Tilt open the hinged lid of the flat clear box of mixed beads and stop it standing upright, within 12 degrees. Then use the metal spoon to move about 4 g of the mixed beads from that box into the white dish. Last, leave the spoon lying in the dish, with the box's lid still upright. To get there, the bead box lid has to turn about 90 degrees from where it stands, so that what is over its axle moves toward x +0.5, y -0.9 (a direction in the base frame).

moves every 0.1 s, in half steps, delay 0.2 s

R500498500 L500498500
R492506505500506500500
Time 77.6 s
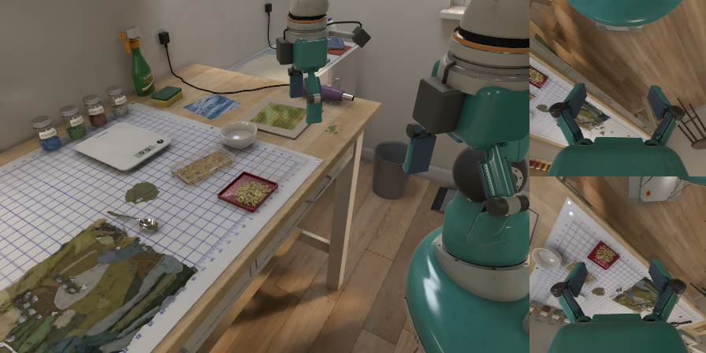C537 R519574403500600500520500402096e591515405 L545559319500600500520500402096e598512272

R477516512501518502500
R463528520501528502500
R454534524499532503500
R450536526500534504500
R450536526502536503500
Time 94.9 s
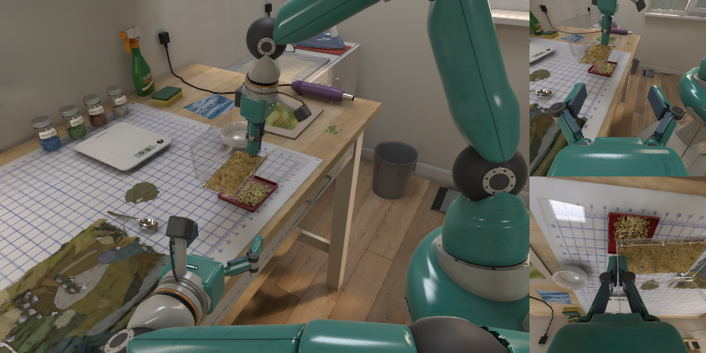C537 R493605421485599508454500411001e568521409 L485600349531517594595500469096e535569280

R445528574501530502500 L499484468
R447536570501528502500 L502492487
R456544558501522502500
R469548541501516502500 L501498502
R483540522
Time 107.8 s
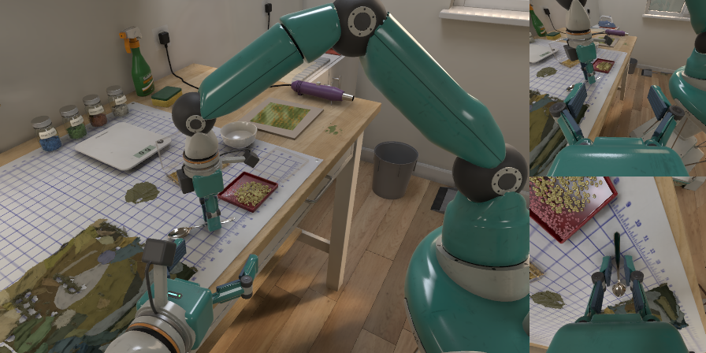C537 R472626387497600499540500409020e539536398 L483595337531518593595500468096e535569274

R503502501491500520500
hold
R500498500499500503500
hold
hold
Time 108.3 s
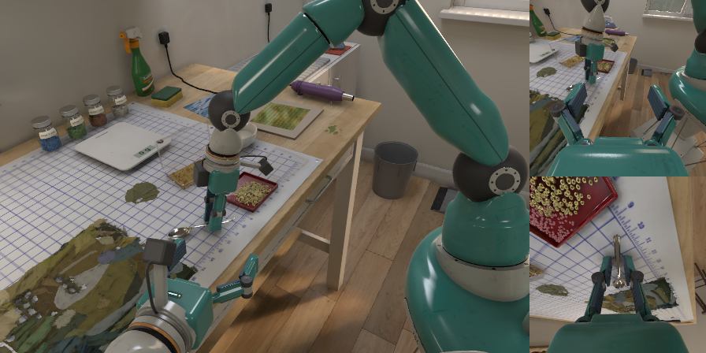C537 R473626388477597489540500409020e546531403 L483595337531518593595500468096e535569274

R502500499
hold
hold
R501500502500500500480
hold
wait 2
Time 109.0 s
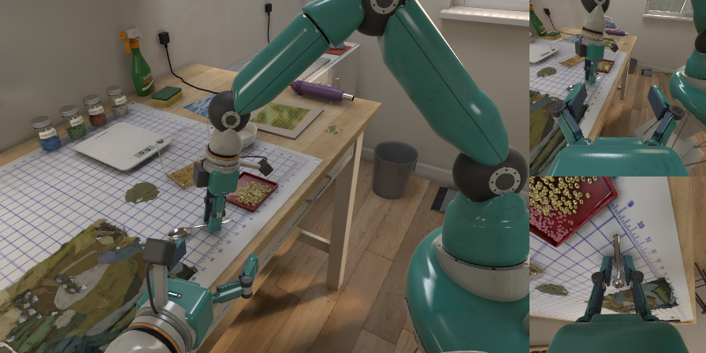C537 R473626387477597490540500409020e546531403 L483595337531518593595500469096e535568274

hold
hold
hold
hold
R502476499497502499500
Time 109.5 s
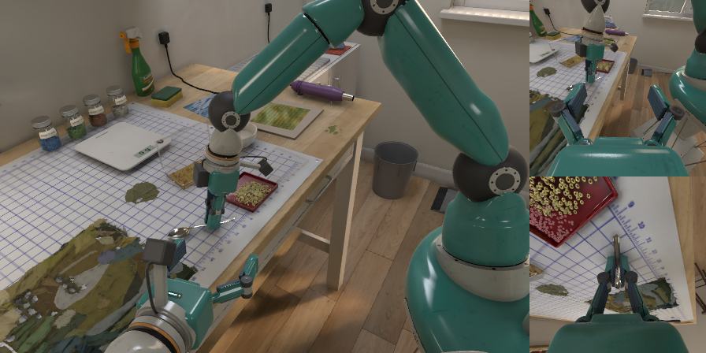C537 R473626388477597490541500409006e546531403 L483595337531518593595500468096e535569274

R502452499493508500500
R501432502478526499500
R500430507463544497500
R494448528454554498500
R488470550450558498500
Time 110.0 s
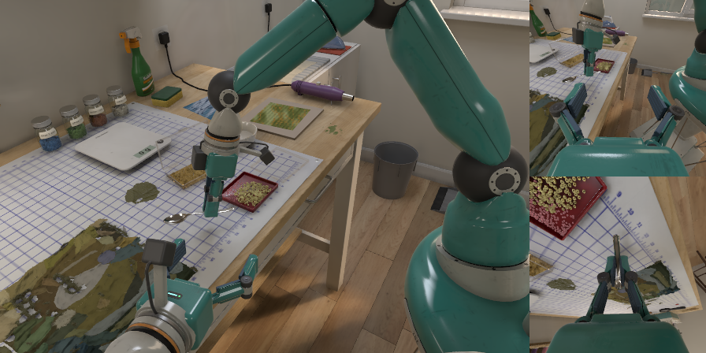C537 R473616388475595482528489405006e550528403 L483595337531517593595500468096e535569274

R485482563448558497500
R486484568450558498500
R484486569451560497500
R484486569451560497500
R484486569450560498500
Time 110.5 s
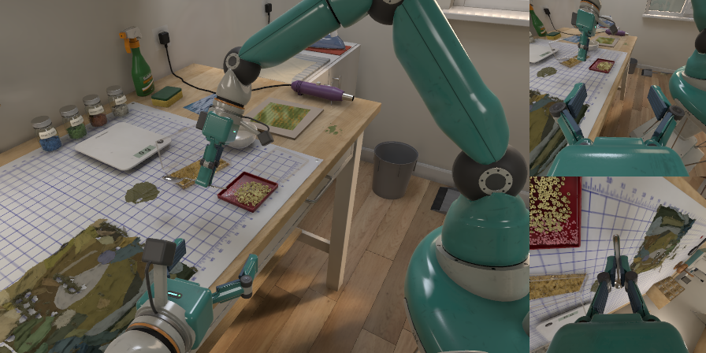C537 R469609402461581458477446419006e555530412 L483595337531518593595500469096e535569274

R485490566451558497500
R483508556458552498500
R482528539466542498500
R489546521480524498500
R495552508494508501500
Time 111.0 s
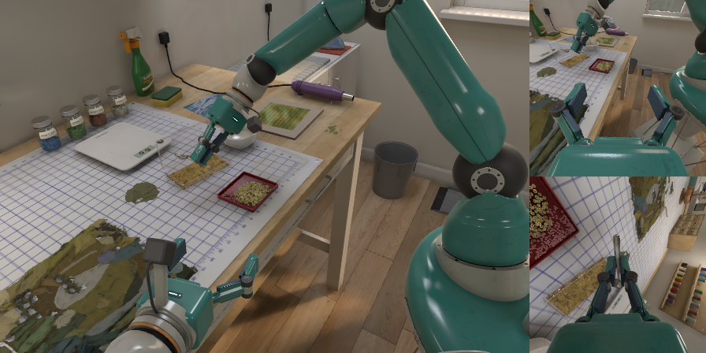C537 R464609419439563452445423469006e556534421 L484595337531518593595500469096e535568274

R500542500
R504526500
R511514507
R517508513
R523504521
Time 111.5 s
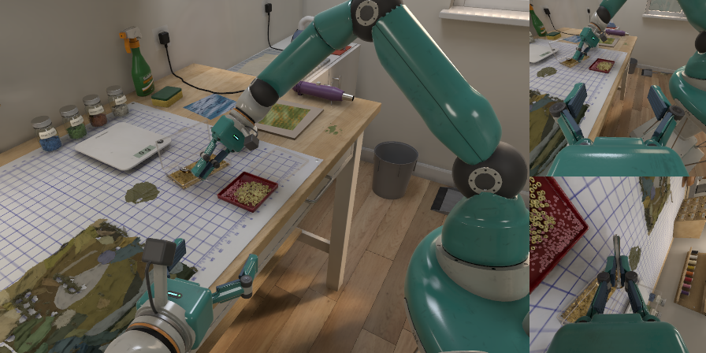C537 R464620421435560453443421478006e552540425 L483595337531518593595500469096e535568274

R528500525
R530500526
R530498526
R530498526
R530498526
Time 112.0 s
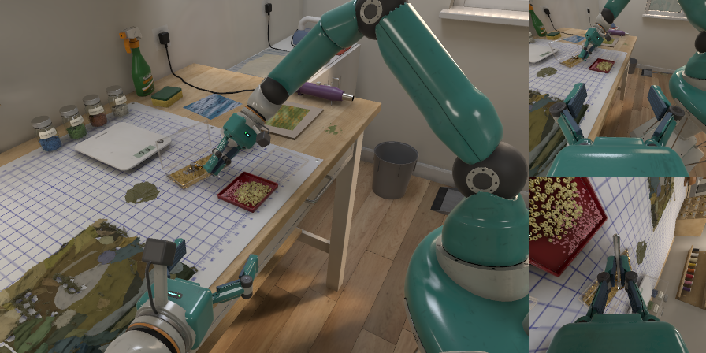C537 R470622427435560453443421478006e555540427 L483595337531518593595500468096e535569274

R530498526
R530498526
R528500525502498496500
R523500521506496491500
R511498510514494484500
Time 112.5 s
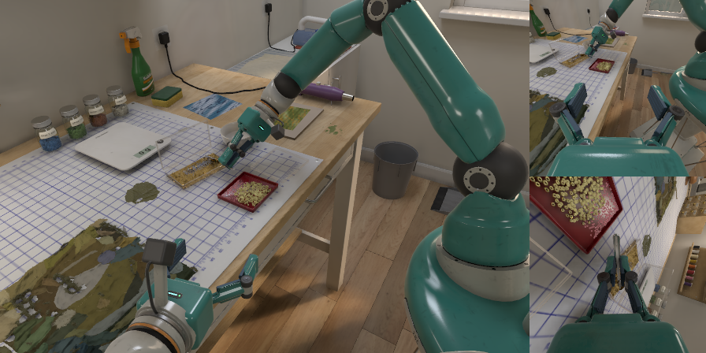C537 R478622434435560453443421477006e559539429 L483595337531518593595500468096e535569274

R503498501521492477500
R499496498525490472500
R497496499525490472500
R497496499525490472500
R499498498525490472500
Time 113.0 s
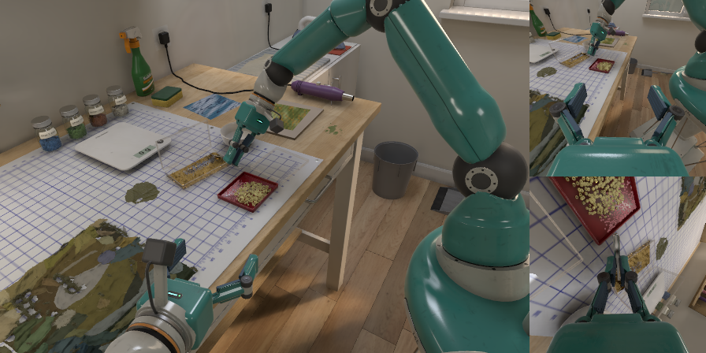C537 R480622436451578461432438461006e559537427 L483595337531518593595500469096e535569274

R499496498525490472500
R499496498525488472500
R499496498525488472500
R500496500525490472500
R500496500526490474500
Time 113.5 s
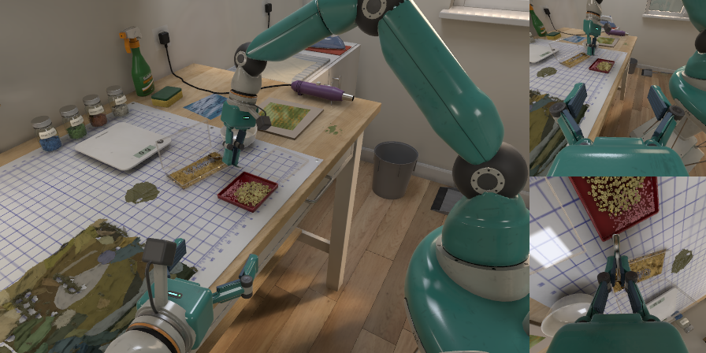C537 R479621436477595477425468442006e553537422 L483595337531518593595500469096e535568274

R502494499526490474500
R503494493530492479500
R504494488534494491500
R505494485534494502500
R504492488532496510500
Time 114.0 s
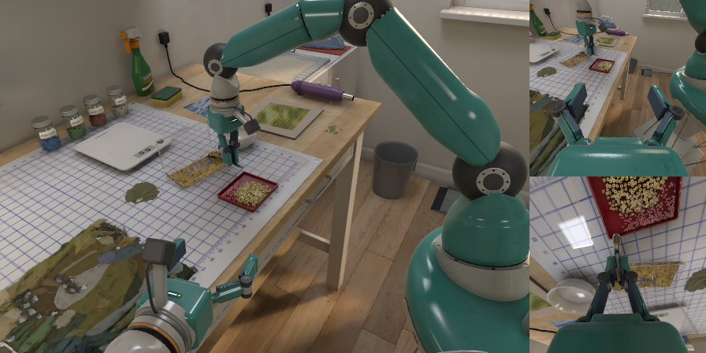C537 R479621435499600502427501432006e545539416 L483595337531518593595500469096e535568274

R502494492530498514500
R499494494526500515500
R500494496514500510500
R499496498
hold
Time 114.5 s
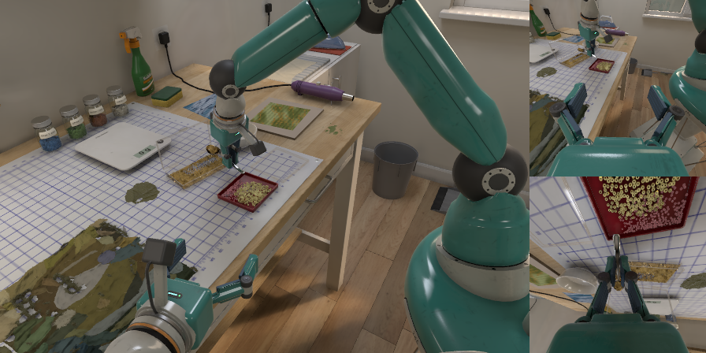C537 R479620432489595529427512433006e549532410 L483595337531518593595500468096e535569274

hold
hold
hold
hold
R511484510499500498500
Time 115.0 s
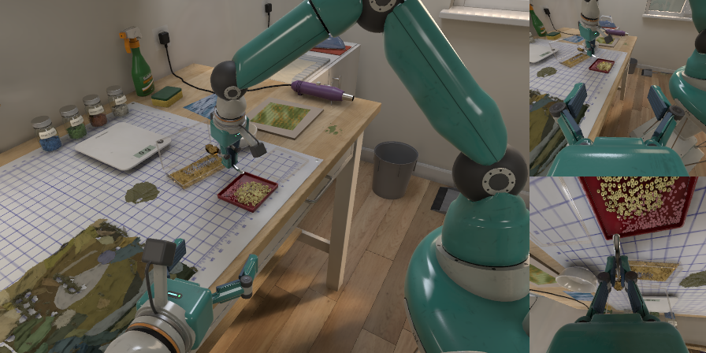C537 R479620432489595529427512432006e550532410 L483595337531518593595500468096e535569274

R520472521495502496500
R531464535492502495500
R540466546491502496500
R547476553492502498500
R551488555493500500500
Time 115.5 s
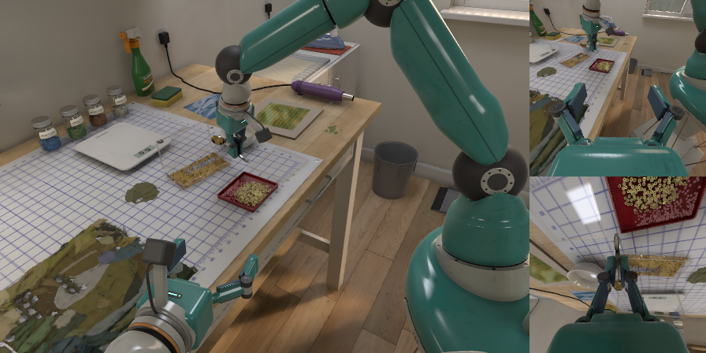C537 R484615437491596525427511433006e553530411 L483595337531518593595500468096e535569274

R545494550494500501500
R536496539492500503500
R519496523482502502500
R507494512472504501500
R499492506466506502500
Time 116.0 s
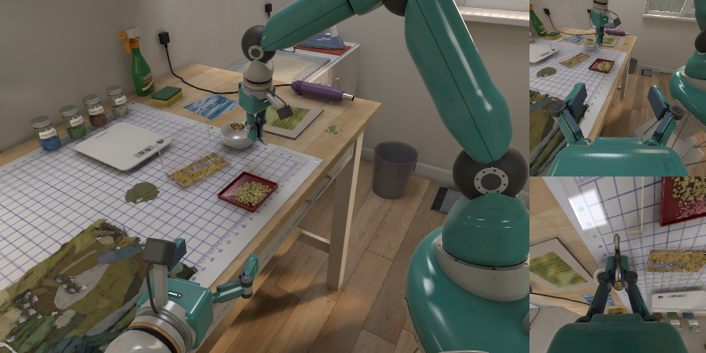C537 R495612449491598517426505432006e562527415 L483595337531518593595500468096e535569274

R498492504463506504500
R499492506463506504500
R499492506462506503500
R499492506462506503500
R499492506463506502500
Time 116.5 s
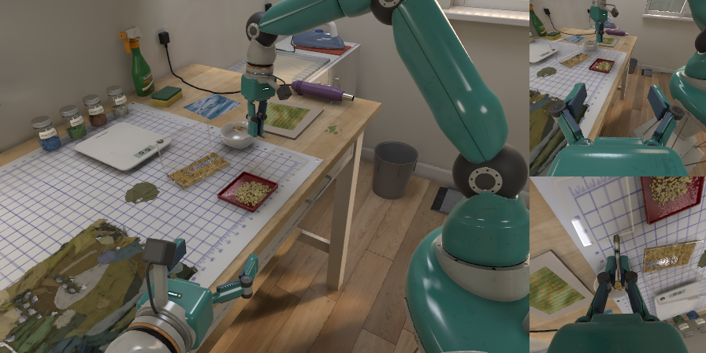C537 R495611451488598485423481439006e560532422 L483595337531518593595500469096e535568274

R499492506464510503500
R499494506464512503500
R498494508464514503500
R498494508467516504500
R497494507467518504500
